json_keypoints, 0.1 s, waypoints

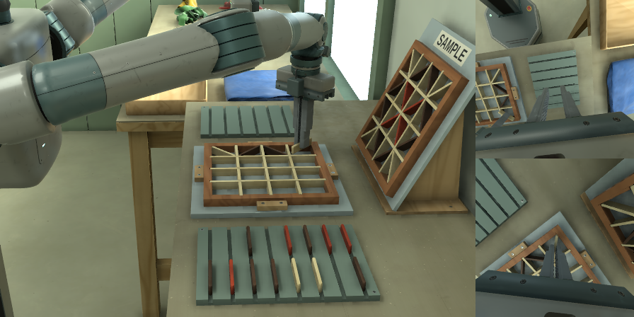R 661 132 39, 0 0 -100, 71 -71 0, 5. L 530 372 156, 0 0 -100, 0 100 0, 30. Camera 455 -1127 602, 4 90 -43, 100 -4 0
{"right": {"points": [660.7, 132.7, 159.1, 652.1, 141.0, 39.1, 669.5, 123.4, 39.1]}, "left": {"points": [529.7, 371.8, 275.8, 529.9, 396.6, 155.7, 529.9, 346.5, 155.8]}}

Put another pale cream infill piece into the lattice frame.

{"right": {"points": [660.6, 132.0, 152.4, 653.9, 139.0, 32.4, 668.2, 125.0, 32.4]}, "left": {"points": [531.8, 371.9, 275.6, 530.0, 396.7, 155.6, 530.1, 346.6, 155.7]}}
